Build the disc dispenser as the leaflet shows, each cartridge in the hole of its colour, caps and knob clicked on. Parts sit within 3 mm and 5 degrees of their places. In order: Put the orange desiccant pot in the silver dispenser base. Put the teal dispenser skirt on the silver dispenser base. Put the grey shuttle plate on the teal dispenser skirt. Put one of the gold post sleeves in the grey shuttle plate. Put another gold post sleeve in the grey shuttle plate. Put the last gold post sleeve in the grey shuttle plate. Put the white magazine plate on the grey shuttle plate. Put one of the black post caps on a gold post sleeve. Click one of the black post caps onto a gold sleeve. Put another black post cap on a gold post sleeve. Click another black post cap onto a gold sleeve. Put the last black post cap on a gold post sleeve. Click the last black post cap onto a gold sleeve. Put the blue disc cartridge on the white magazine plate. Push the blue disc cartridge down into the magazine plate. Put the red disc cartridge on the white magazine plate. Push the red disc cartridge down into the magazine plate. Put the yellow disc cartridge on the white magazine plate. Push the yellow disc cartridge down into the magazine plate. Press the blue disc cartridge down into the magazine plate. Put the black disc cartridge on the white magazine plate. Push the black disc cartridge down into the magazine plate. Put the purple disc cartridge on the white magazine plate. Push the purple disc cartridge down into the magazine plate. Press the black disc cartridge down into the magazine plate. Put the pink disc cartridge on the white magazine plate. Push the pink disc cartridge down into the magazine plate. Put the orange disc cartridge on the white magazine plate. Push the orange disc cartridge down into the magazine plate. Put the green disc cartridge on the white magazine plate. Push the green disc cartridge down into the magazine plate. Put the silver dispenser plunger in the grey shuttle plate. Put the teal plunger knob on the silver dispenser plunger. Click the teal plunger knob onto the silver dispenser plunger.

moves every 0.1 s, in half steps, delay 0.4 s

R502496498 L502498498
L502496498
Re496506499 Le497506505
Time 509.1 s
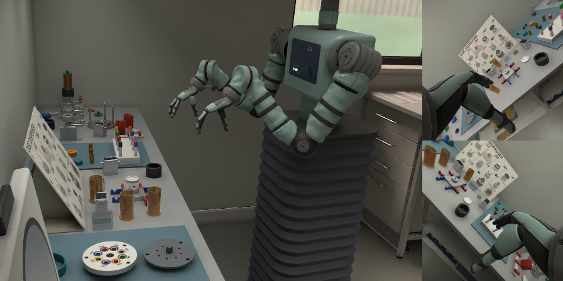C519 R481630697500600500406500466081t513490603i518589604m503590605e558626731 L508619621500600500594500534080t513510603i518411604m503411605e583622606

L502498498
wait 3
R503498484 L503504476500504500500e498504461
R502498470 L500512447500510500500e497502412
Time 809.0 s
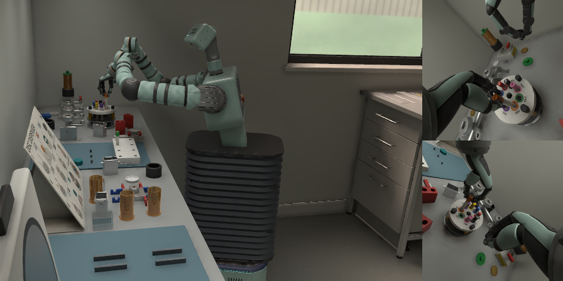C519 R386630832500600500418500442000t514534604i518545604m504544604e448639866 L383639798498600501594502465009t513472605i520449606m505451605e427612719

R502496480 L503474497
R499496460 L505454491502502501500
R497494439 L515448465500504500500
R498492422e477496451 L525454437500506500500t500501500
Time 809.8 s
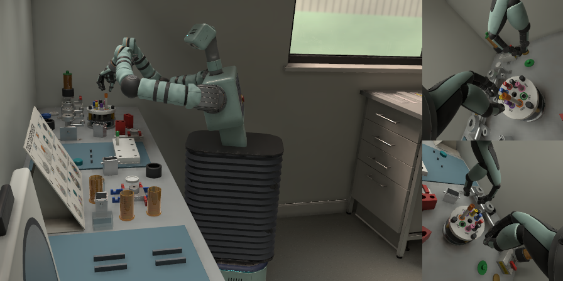C519 R385629822500600500418500442000t514534604i518545604m504544604e446638863 L385630793498600502593502463025t513479605i520442606m505441605e427608716

R500508452 L536518398499508498500
R502520480 L538520399499508498500
R502514494 L538520401499508498500
R502504501 L538518401496508499500
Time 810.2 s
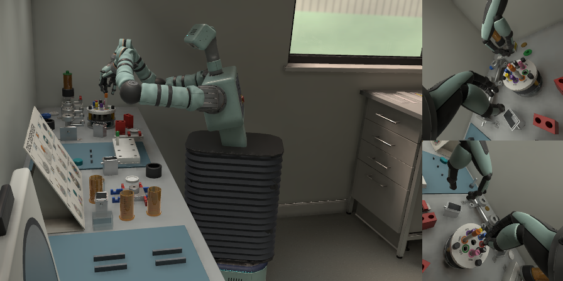C519 R383629802501600500418501442000t514534604i518545604m504544604e441637851 L392630771498600502590502457026t512480605i520442606m505441605e430609695

L538518401496508499500
R504496501 L538518401499508498500e582510420
L538520401499508498500
L536524400499508498500
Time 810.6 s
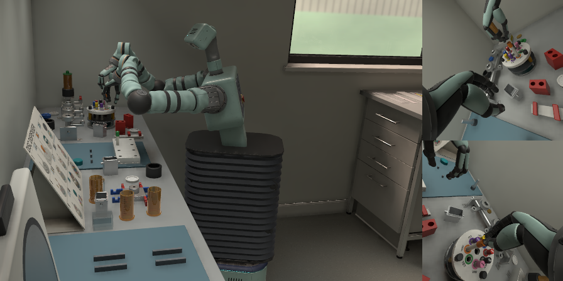C519 R383632797500600500418500442000t514534604i518545604m504544604e441638846 L400635749499600502588502452026t512480605i520442606m505441605e442613672

L533534410498508499500
L531544424498506499500
L519548456
L509544484498502499500
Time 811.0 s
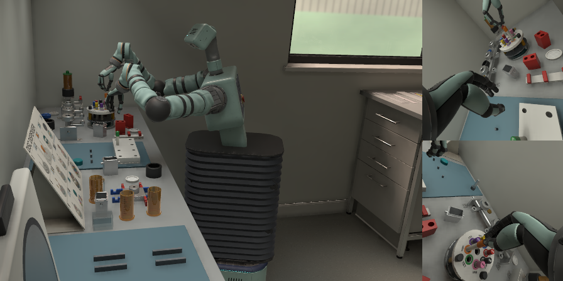C519 R383632797500600500418500442000t514534604i518545604m504544604e441639846 L408640727499600501584501446026t512480605i520442606m505441605e461613653

L502526499
hold
L502496501
hold
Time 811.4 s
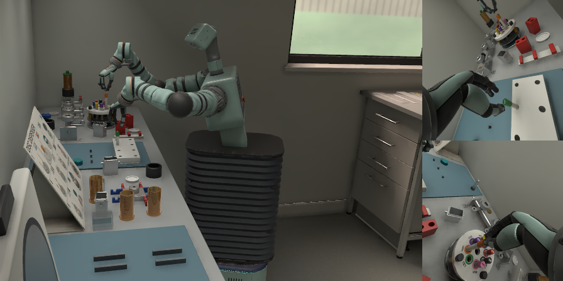C519 R383632797500600500418500442000t514534604i518545604m504544604e441639846 L413650713499600500582501443026t512480605i520442606m505441605e480606645

hold
hold
R503498505 L501498502
L501498504
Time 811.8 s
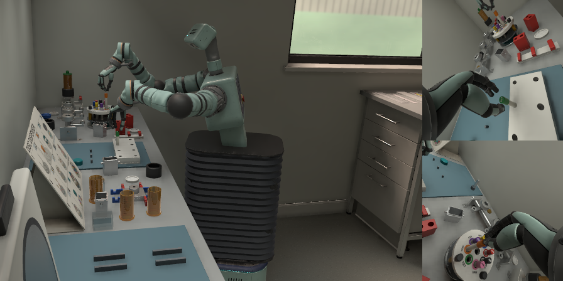C519 R383632797500600500418500442000t514534604i518545604m504544604e441639846 L412652713500600500582500443026t512480605i520442606m505441605e481606644

R503496505
hold
hold
hold
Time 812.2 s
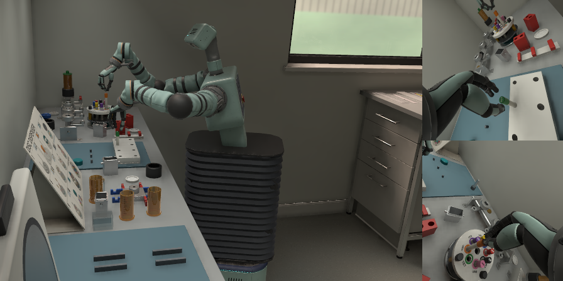C519 R383632798500600500418500442000t514534604i518545604m504544604e441639846 L412652713500600500582500443026t512480605i520442606m505441605e480607644

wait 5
R502508501 L504508501
R502518501 L504518501
R501522502 L502522501
R501524502 L502518501
R503534503t500501500 L504510501
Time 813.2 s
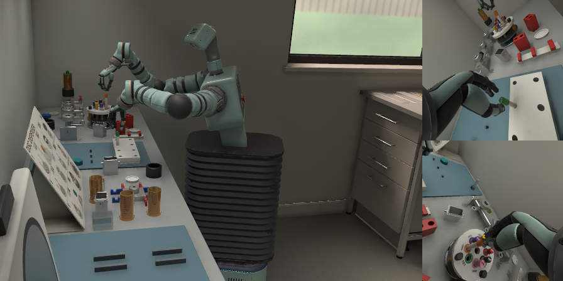C519 R383632798500600500418500442000t514534604i518545604m504544604e441639846 L412652714500600500582500443026t512480605i520442606m505441605e480607644

R501544502t500502499
R501546504i500500501
R499550504t500504498i501501502e514538496
R501550504t500506498i501502502m500501502e514538494
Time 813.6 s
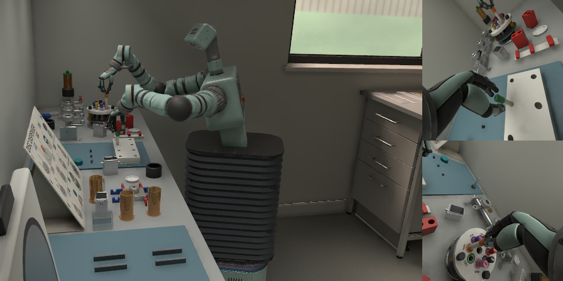C519 R383636798500600500418500442000t514534604i517544604m504544604e442642846 L412657713499600500582500443026t512480605i520442606m505441605e480609644

R501546504t500508498i501504502
R501532504t501504499i500506501
Rt501502500i500507501m500502502
Ri499507500m500503501
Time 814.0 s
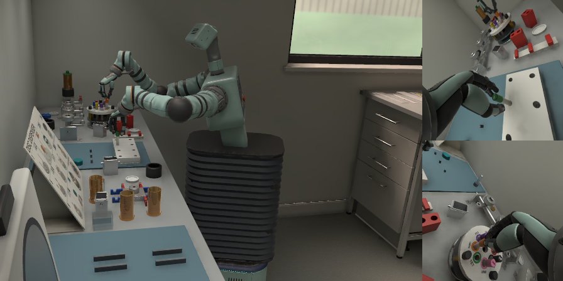C519 R383643797500600500419499442000t513532604i518542604m504543603e444647846 L413658713500600500582500443026t512480605i520442606m505441605e480610644

R501514504i499507500
R501506504t501502499m499505502
R499494504i500502502m499505503
R501484504i501497501m499506503 L499496502
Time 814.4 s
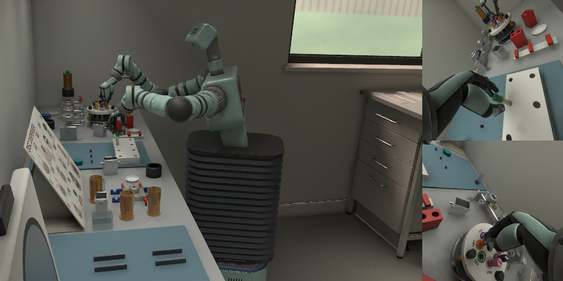C519 R384647797499600500419499442000t513534604i518544604m504543604e446651846 L413657713499600500582500443026t512480605i520442606m505441605e480610644

R504476501t501500500i501494500m500504503
R506478502t500498501m500499500 L506494502500500500500
Ri500497499m501496498
hold
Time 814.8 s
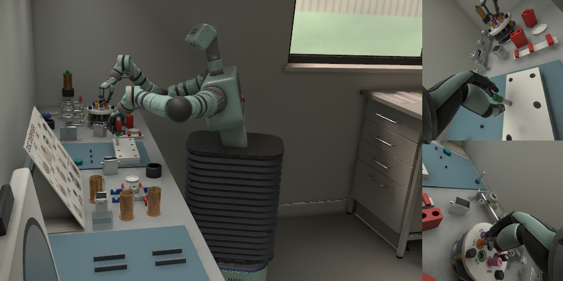C519 R383647798500600500418500442000t513536604i517550605m503545604e445650846 L412658713500600500582500443026t512480605i520442606m505441605e480610644

Rm500497498
hold
R502498501 L502498501
R502502499
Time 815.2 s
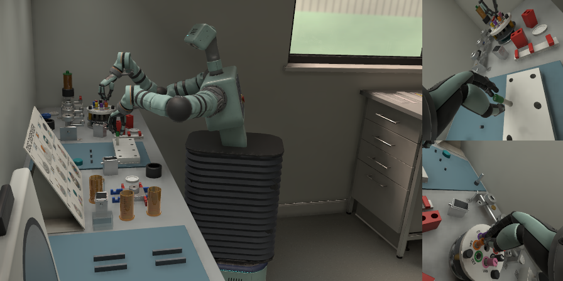C519 R383644798500600500418500442000t514534604i518545605m503547606e444648847 L412657714500600500582500443026t512480605i520442606m505441605e480609644

R504512499
R504516501
R502514501
R501510502
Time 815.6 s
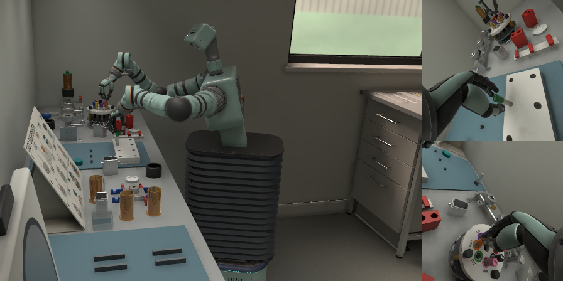C519 R383644798500600500418500442000t514534604i518544605m503544604e444648847 L412657714500600500582500443026t512480605i520442606m505441605e480609644

Ri500499500
R500504506t500502500
R500506508t500502499i500498500
R500506508t500503498
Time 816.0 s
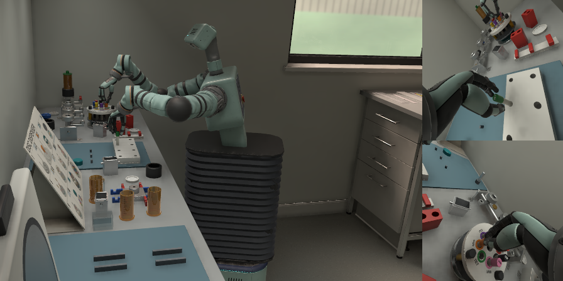C519 R383647797500600500418500442000t514534604i518544604m503544604e445650847 L412657714500600500582500443026t512480605i520442606m505441605e480609644

Ri499498499
R501502504t500501499i499499499
R501494504t501501500i499500499
R501486504
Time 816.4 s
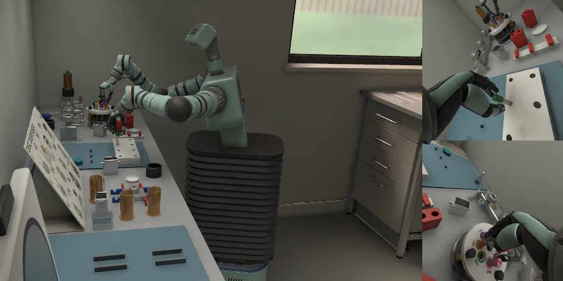C519 R383647798500600500419500442000t514534605i518543604m503544604e446650847 L412657713500600500582500443026t512480605i520442606m505441605e480610644

R504478501
R504480499t501501500i501500500
R504488501
hold
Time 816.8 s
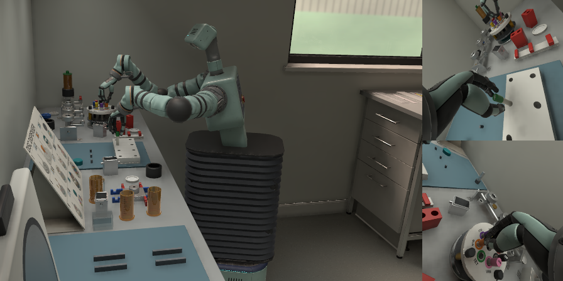C519 R383647798500600500418500442000t513534604i517543604m503544604e445650847 L412658713500600500582500443026t512480605i520442606m505441605e480610644

Ri500499500
hold
Lt500494500i500507500m500505500
hold
